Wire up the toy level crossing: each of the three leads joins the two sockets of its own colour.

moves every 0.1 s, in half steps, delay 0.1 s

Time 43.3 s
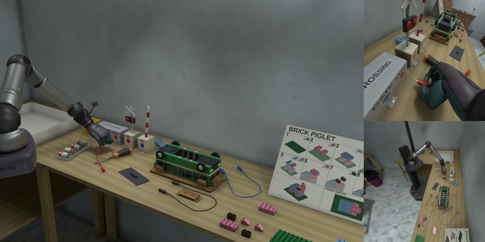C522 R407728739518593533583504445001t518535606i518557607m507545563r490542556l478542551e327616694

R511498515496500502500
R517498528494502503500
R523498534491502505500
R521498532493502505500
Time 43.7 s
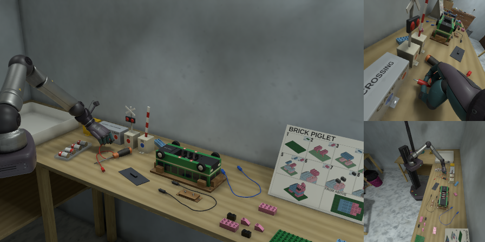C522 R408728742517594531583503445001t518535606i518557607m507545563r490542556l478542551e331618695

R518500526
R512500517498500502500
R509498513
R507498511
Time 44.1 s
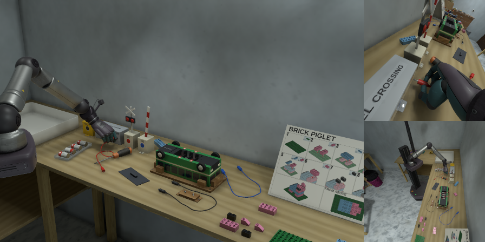C522 R411728746515595528583503444001t518535606i518557607m507545563r490542556l478542551e336620696

R505498509
R504498504t501521487i505478483r500501499
hold
hold
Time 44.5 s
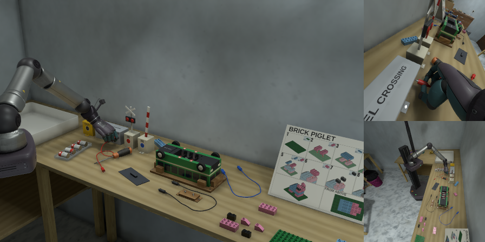C522 R412728747515595528583503444000t518535606i519557608m507545563r490543556l478542551e336620696

hold
hold
hold
R500498504
R501498508
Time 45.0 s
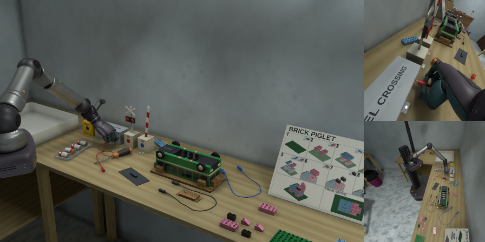C522 R412728747515595528583503444000t517535606i519557608m507545563r490543556l478542551e337620696

R503498514
R505496514
R504496516
R506494521
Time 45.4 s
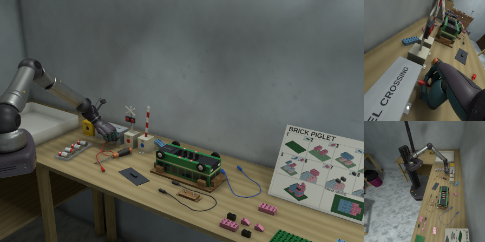C522 R413728748515595527582503443000t517536605i519557608m507545563r490543556l478542551e338621696

R506496523
R504496520
R502496516
hold
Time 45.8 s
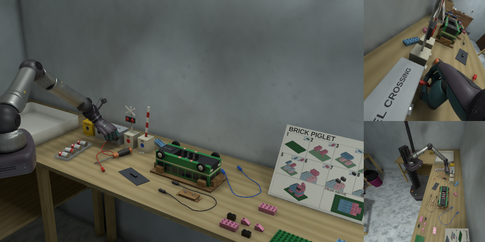C522 R413728749515595527582503443000t516536605i518557608m507545563r490543556l478542551e338622697

Rt504521487i505478485
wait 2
R499496510
R496496504
R492496499
R488496495
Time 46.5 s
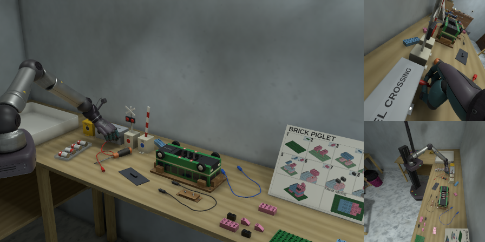C522 R413728749515595528582503443000t517536605i518557608m507545563r490543556l478542551e338622697

hold
hold
hold
hold
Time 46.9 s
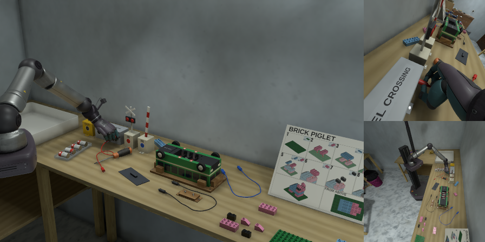C522 R413728749515595528583503444000t518536606i518558608m507545563r490543556l478542551e337621696

Rt501511494i503488493
R494498501t499500500i500499500
R496496504t499498500i497501499
Rt498495501i494503499
Rt499490501i498507498m500499503r500499502l500499501
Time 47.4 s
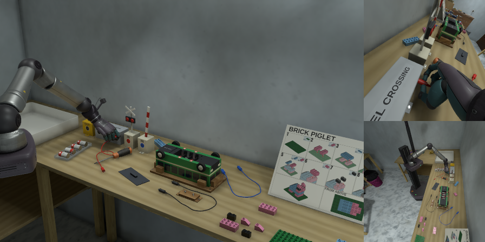C522 R412728749515595528583504444005t518534606i518562609m507545563r490543556l478542551e337621696

Rt499492501i498508498m500500506r501497503l501498505
R495488491t499496500m500499507r500498506l500499503
R493476485500502500500i500502500m500500506r500499504l501498505
R489454471500514498500i500499500m500500505l500500503
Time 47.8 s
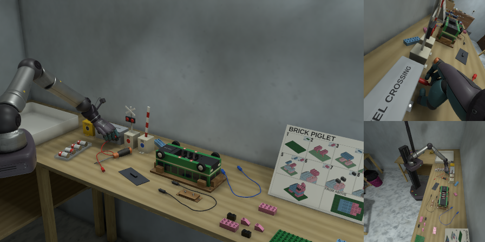C522 R412727749515595528583503444015t517526607i517569607m507544570r490540560l478541554e336620696

R484440456500530498500r500500502
R482438440502546498500r500500502l500500502
R480446430502560498500r500500502
R485460422500568496500r500500502
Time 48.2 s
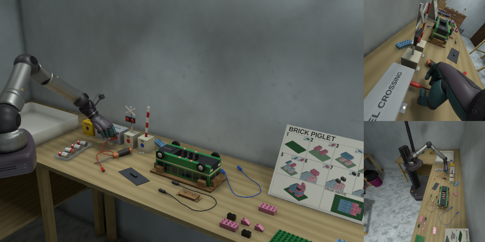C522 R410718741521594525570503429015t517526607i517568607m507544574r490540563l478540558e333613694

R488470418500570496500r500500502l501500501
R490480415500572496500r500500502
R492486411500572496500l501499501
R492492411498572496500
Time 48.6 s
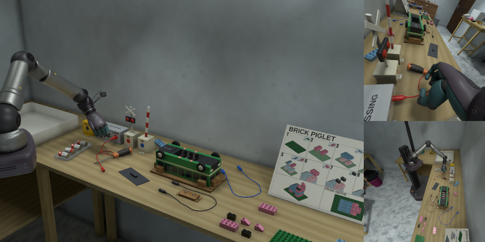C522 R408714730530594517542503409015t517526607i517568607m507544574r490540565l479540559e332612693

R494494411498572496500
R494496413498572496500
R494498411498572498500e522510504
R494500411498572498500e513522509
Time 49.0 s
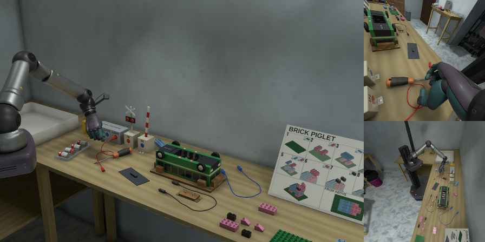C522 R408714716536593503504502400015t517526607i517568607m507544574r490540566l479539560e335613693

R494502411498572498500e503532512
R496504413498572496500e499542516
R496506415498572496500e500550518
R500514416496570498500e506558519
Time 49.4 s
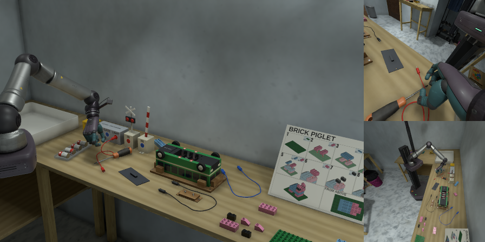C522 R407714702536592488466501406015t517526607i517568607m507544574r490540566l479539560e335618695

R502522420496570498500e516566520
R505534430496566500500e526578521
R507542444498562500500e522598520
R508542461498548500500e516604518
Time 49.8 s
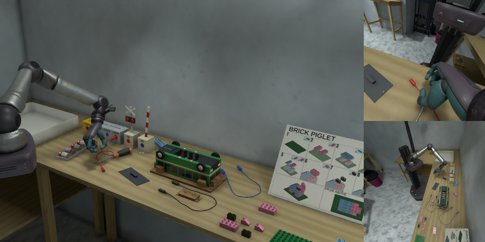C522 R407719688529591472430500428015t517526607i517568607m507544574r490540566l479539560e338629698

R506534476500534498500e509592513
R503520488500520498500e501560506
hold
hold
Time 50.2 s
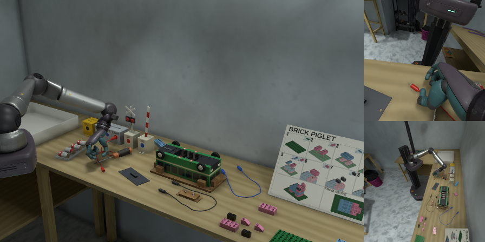C522 R408723685525591467420500440015t517526607i517568607m507544574r490540566l479539560e339641700

hold
hold
R500506496t500501499
R503516492t500504498i500497499r500500499l500500499
R507534487t500502500i500498501r500500501l500501500
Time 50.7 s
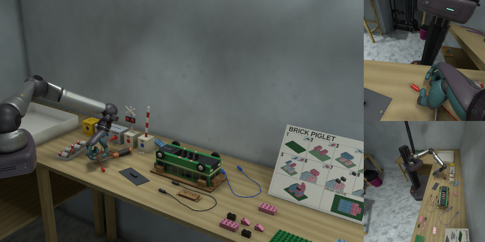C522 R408724685525591467420500440014t517527606i517568607m507544574r490540566l479539560e339642700

R512548481t501504499i501496499m500500499r500500499l500500499
R512554479502500502500t500498501i500500501m500500501r500500501l500500501
R512550481t501503499i501496498m500500499r500500499l500500499
R508540483t500498501i500501501m500500501r500500501l500500501
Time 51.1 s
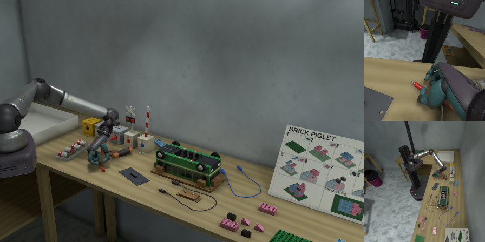C522 R410731683524591467420500440010t517529606i518565607m507544574r490540566l479539560e342646700

R507528487
R503516492
hold
Rl500500499
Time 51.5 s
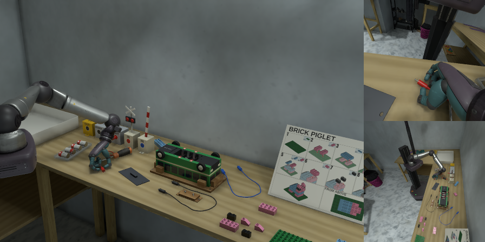C522 R411736681524592468420500440012t517528607i518566608m507544574r490540566l479539560e344648700

R500500498
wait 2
R498500498t500505500i500495500
R498502498
Ri500495500
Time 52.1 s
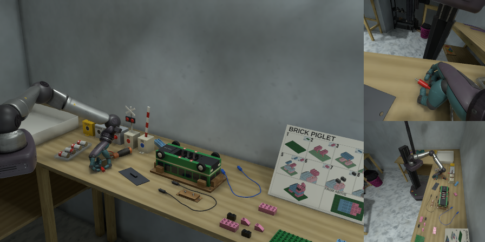C522 R411736681524592468420500440008t517530607i518563608m507544574r490540566l478539559e344648700

Rt500502500i501495500
Ri501494500
Rt500502498i501496497m500500499r500500499
Rt501511493i502489492m500500497r500500497l501500498
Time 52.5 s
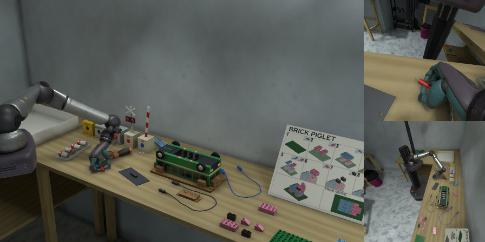C522 R411736681524592468420500440004t518532607i518558609m507544574r490540566l478539559e344648700

Rt503519488i504483487
Rt502514493i503488493m500500497r500500497l501501497
Rt502510496i502489495m500500497r500500497
Rt502509497i502490496m500500497r500500497l501500498
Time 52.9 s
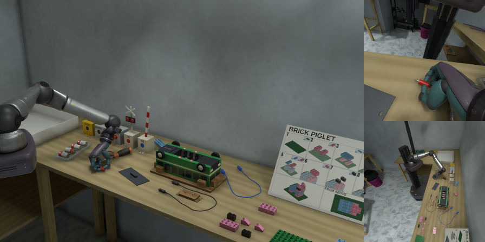C522 R411736681524592468420500440001t517535605i518557607m507544570r490540562l479540556e344648700

Rm500500497r500500497l500500498
R500496498m500500497r500500497l500500498
R500488498
R502472502500496500500m500500497r500501497l500501498
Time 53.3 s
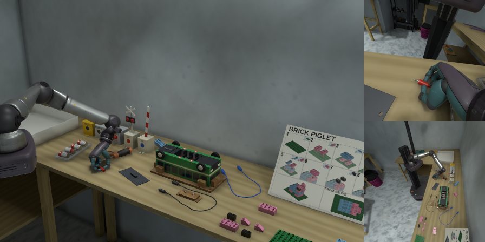C522 R411736681524592468420500440001t518534606i519557608m507544567r490540559l479540554e344648700

R501450508498484500500
R503430514498470502500e456470500
R502422520496452504500m500501498r499501499l500501499
R506424525493440505500
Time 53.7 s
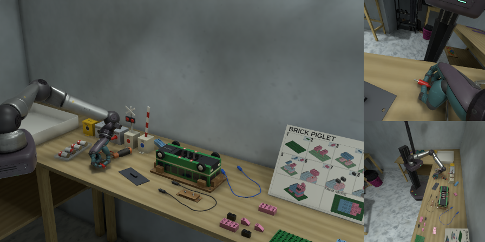C522 R411729683526592470426499433001t518534606i519557608m507544564r490541557l479541552e339644700

R507432535493434507500t502510495i502489493r500501499l500501499
R510442543491430505500i501490494r500502499
R511454551491430505500
R513462559492428503500t502509496e442496495
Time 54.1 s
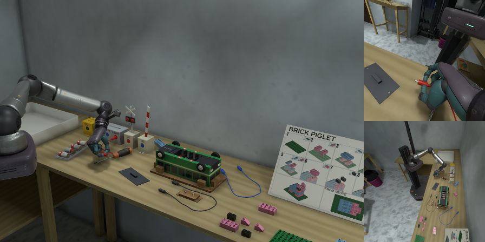C522 R413719689533592477454494411002t518535606i519557608m507545563r490543556l478542551e329639699

R514472564492428503500
R516482566492428503500
R516490568490428501500
R518496570490428501500
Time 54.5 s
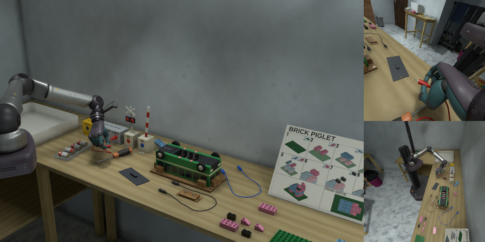C522 R416714699538592487492489401002t518534606i518557608m507545563r490543556l478542551e321639698

R516502570492428499500
R516508568492428499500
R516514566492428497500t501511495i502489494
R518520562492428497500t502513493i503487492
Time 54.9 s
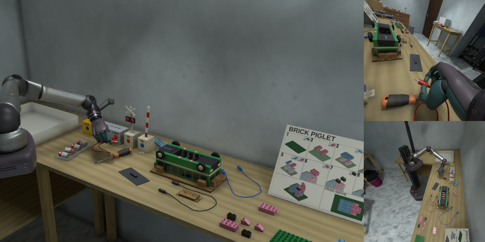C522 R419715711540591497530484406002t518534606i518557608m507545563r490543556l478542551e315641697

R519530558492428495500t502515491i503485490
R519538554492430495500t503518490i504483489
R520544546493432493500t503519489i504481487
R521544538495438493500t504521487i505479485
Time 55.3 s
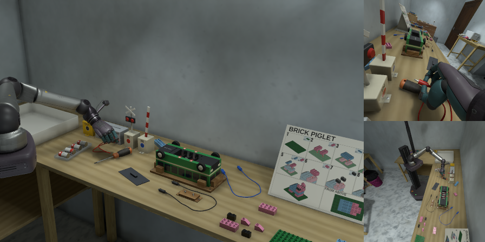C522 R423721722541591510566478428001t518535605i519557607m507545563r490543556l478542551e311644696

R516536526496450496500
R511528515498466496500
R505514507500480498500
Rt503517490i504483488
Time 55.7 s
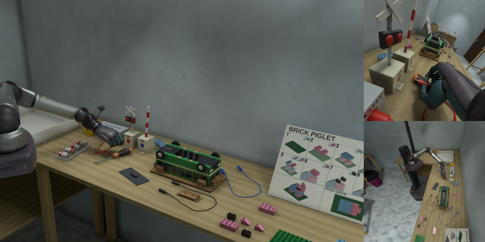C522 R425726726540590517580476445001t518535605i519557607m507545563r490543556l478542551e310647695

Rt502513493i503486491m500501498r500501499l500500499
Rt501508496i502490494
Rm500500499
Rm500499501
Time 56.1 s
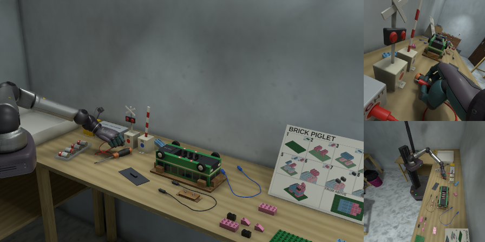C522 R425726726539590519581476447002t518535605i518557608m507546561r490544555l478542550e309647695

R500498498
R506500505498498500500
R511502515
R519506528496494502500
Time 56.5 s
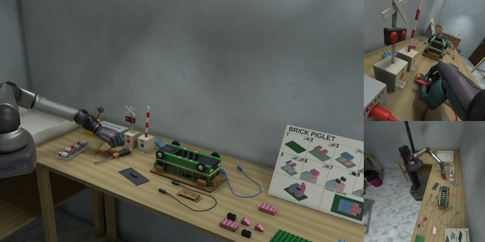C522 R425727727539590518581475447002t518535605i518557608m507545562r490544555l478542550e310648696

R525508536496494504500
R523508534496494504500
R519504528
R512502519
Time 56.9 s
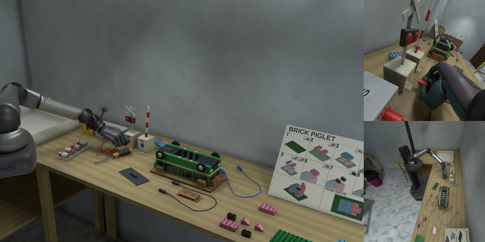C522 R429728733537591517583476450002t518535605i518557608m507545562r490544555l478542550e316649697

R511498515
R507498513
R507498509
hold
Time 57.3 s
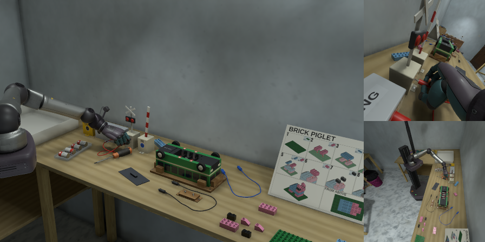C522 R431728735537591517583476451002t518535605i518557608m507545562r490544555l478542550e318650698

Rt502510495i502489493r500499501l501500501
Rt503512494i503486492m500500501
Rt503515493i504485490
Rt503517491i504483488
Rt503519489i504481486
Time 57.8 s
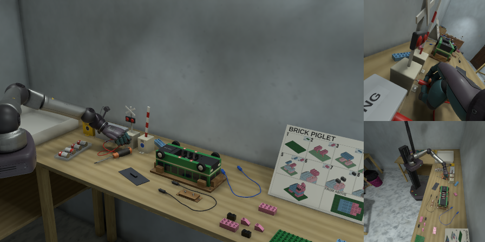C522 R431728735537591517583476451001t518535605i518557607m507545563r490543556l478542551e318650698

Rt504521488i505479485
R502496504
R501496508
R505496513
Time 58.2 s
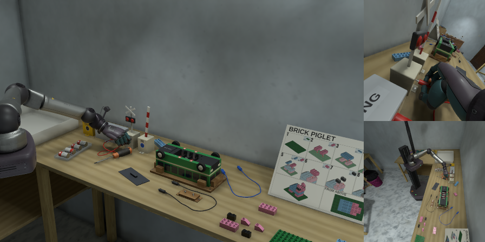C522 R431728735537591517583476451001t517535605i519557607m507545563r490543556l478542551e319650698

R505496514
R506496517
R506494519
R506496519
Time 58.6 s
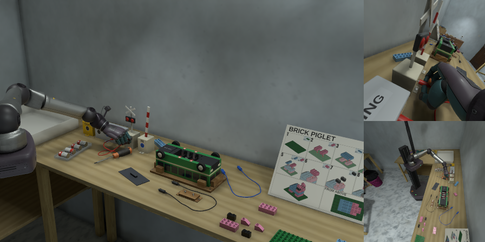C522 R432728737537591517583475450001t517535605i518557608m507545563r490543556l478542551e320650698

R504496516
R503496514
hold
R503496514
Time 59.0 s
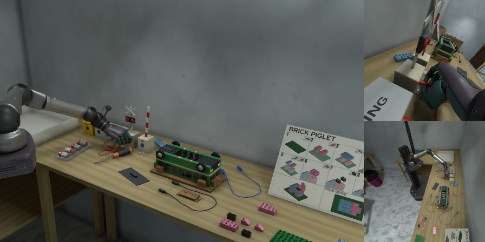C522 R432728738537591517583475450001t516535605i518557608m507545563r490543556l478542551e321651698

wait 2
R499496508t504521487
R496496504
R494496497
R490496495
R491496493
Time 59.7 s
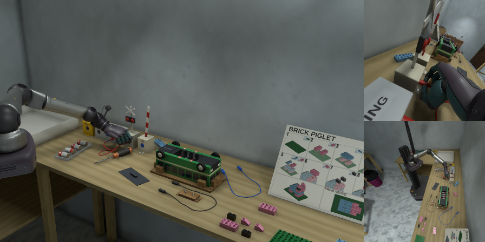C522 R432728737537591517583476450001t517535605i518557608m507545563r490543556l478542551e320650698

hold
hold
hold
R496496498t502516491i504483488
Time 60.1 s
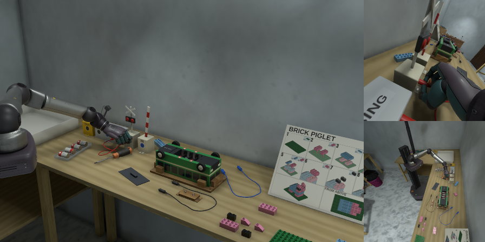C522 R431728737537591517583476450001t518536605i518557608m507545563r490543556l478542551e320650698

R496496500t500506497i501493497
Rt500499500i500501500
Rt500496501i500503500
Rt500495501i500504499
R498496498t499491500i499509498m500499505r500499502l500498502
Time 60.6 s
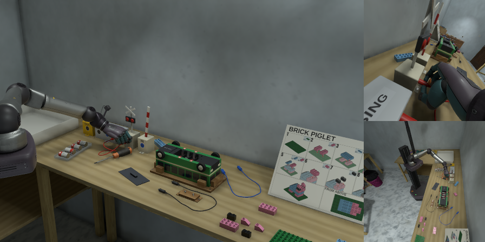C522 R431728738537591517584476451008t518531607i518562608m507545563r490543556l478542551e319650698

R497488494t500494501i499509498m500498507r500498506l500499503
R493474485500498500500t499497500i499505500m500499507r500499504l501498506
R488446473502492502500i500500501m499500506l500499504
R484422456504484502500r500500502
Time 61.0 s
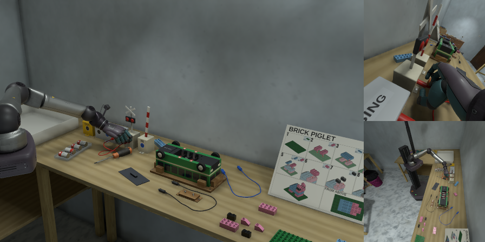C522 R430725736537591518584476452015t517526607i517569608m506543571r490541561l479540556e318647698

R484404434508476505500m500500503l500500502
R486398412509466507500r500500502
R489398399509462509500r500500502
R490400391509458509500r500500502l500500501
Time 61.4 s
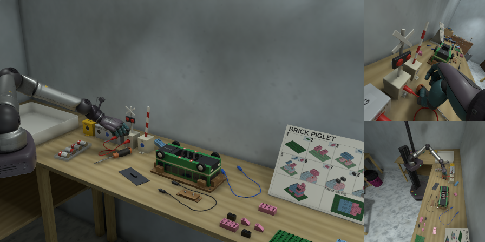C522 R428707723529592528593481467015t517526607i517568608m506543574r490541564l478540558e314624694

R492408393507460509500r500500502
R493416401507462509500
R493434423505470507500r500499501l501500501
R495452445504478504500r500499501
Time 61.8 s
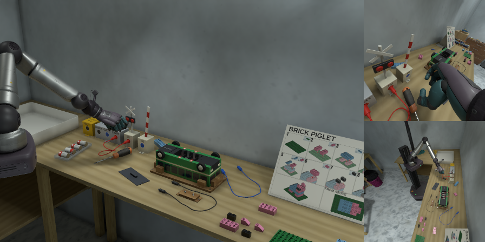C522 R427696710519591536598486483015t517526607i517568608m506543574r490541565l478540559e325594682

R495472467
R498486484502494502500
hold
R500496496
